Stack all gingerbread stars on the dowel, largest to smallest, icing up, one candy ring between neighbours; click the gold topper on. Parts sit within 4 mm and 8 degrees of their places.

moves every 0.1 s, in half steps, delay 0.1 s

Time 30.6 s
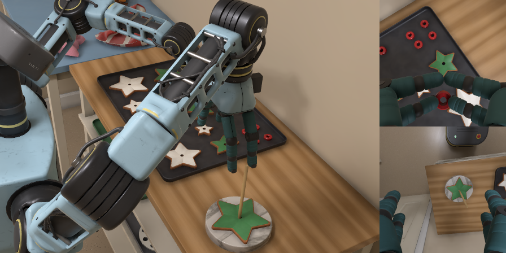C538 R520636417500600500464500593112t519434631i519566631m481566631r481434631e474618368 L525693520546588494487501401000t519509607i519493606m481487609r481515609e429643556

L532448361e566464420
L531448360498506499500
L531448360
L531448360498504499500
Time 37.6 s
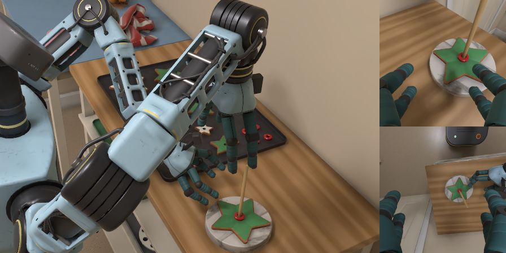C538 R520636417500600500464500593112t519434631i519566631m481566631r481434631e474618368 L519708466578560482477500403080t519548631i519452631m481453631r481548631e446632532

L432506636500504497500e383572655
L433506638500504497500e362594649
L441506641e345606629
L448506641501504498500e333614602
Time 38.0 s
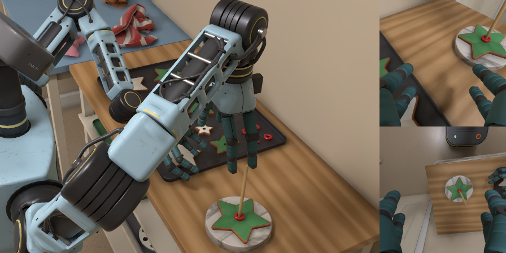C538 R520636417500600500464500593112t519434631i519566631m481566631r481434631e474618368 L509709488578559479475500403080t519548631i519452631m481452631r481548631e428641556

L450506645500504497500e315626576
L447506646500504497500e309638546
L435506642500504497500e305640513
L425504639500504497500e310634482
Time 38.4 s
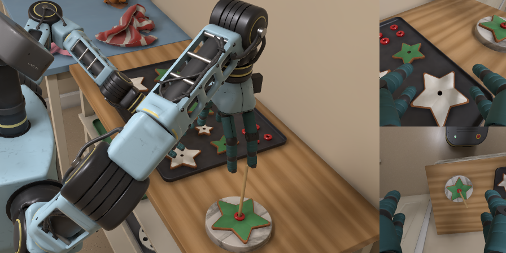C538 R520636417500600500464500593112t519434631i519566631m481566631r481434631e474618368 L501710510578558477472500404080t519548631i519452631m481452631r481548631e400660570

L419504634500504497500e327614457
L418504631500506497500
L424506633500506497500
L427506636500506497500e407560440
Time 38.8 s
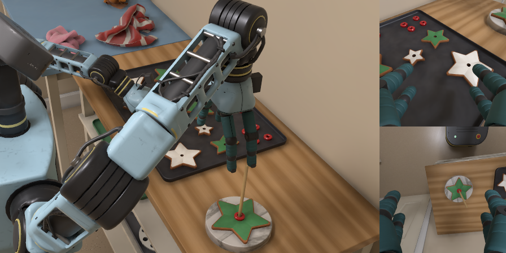C538 R520636417500600500464500593112t519434631i519566631m481566631r481434631e474618368 L489711531579557475470500405080t519548631i519452631m481452631r481548631e372680566

L431504638500504497500e430552447
L431504638500504497500e453546457
L433504638500506497500e469536469
L433504638500506497500e484526481
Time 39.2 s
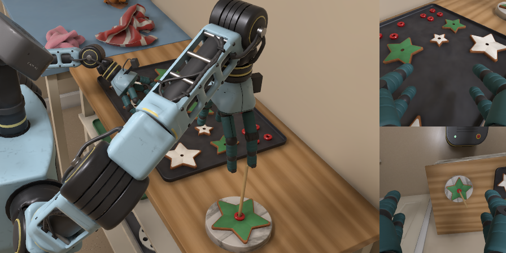C538 R520636417500600500464500593112t519434631i519566631m481566631r481434631e474618368 L478712553579555473467500405080t519548631i519452631m481452631r481548631e359688557

L433504638500506497500e496516492
L432504639500504497500e507512500
L432504639500504497500e516506509
L435504636
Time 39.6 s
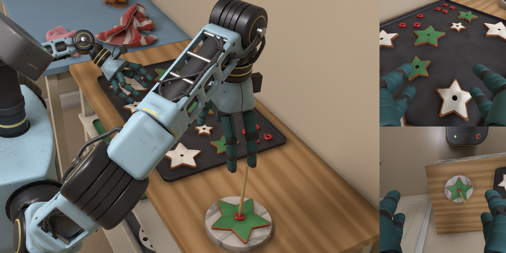C538 R520636417500600500464500593112t519434631i519566631m481566631r481434631e474618368 L468712574579554470464500407080t519548631i519452631m481452631r481548631e358692555

L442504619501502498500
L451502598
L466500565
hold
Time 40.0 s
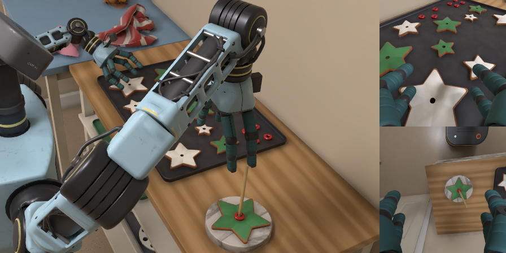C538 R520636417500600500464500593112t519434631i519566631m481566631r481434631e474618368 L459713594579553468463500407080t519548631i519452631m481452631r481548631e361691558

hold
hold
L498498499500500500500
L498498499
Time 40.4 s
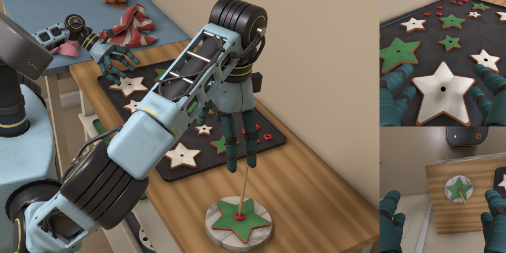C538 R520636417500600500464500593112t519434631i519566631m481566631r481434631e474618368 L456713598579553468463500407080t519548631i519452631m481452631r481548631e362690559

hold
L498500499
L497516500
L496534499500502500500
L496542499
L497538498
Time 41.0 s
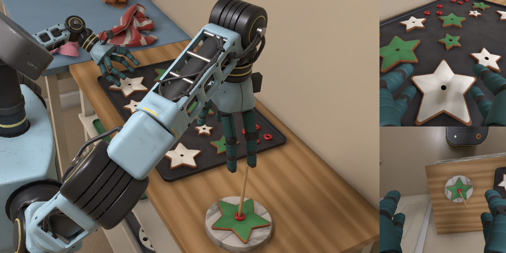C538 R520636417500600500464500593112t519434631i519566631m481566631r481434631e474618368 L456715599579553468463500407080t519548631i519452631m481452631r481548631e362690559

L498524499
hold
L498504499
hold
